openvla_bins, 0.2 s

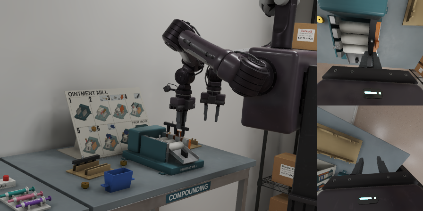R 245 62 2107, -8 98 17, 97 12 -23, 40. L 92 84 1868, -8 98 17, 69 -7 72, 13. Base. Camera 549, 8 -98 -17

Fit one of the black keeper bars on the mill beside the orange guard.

128 128 128 128 128 128 92 128 131 129 128 128 128 19 128 128 128
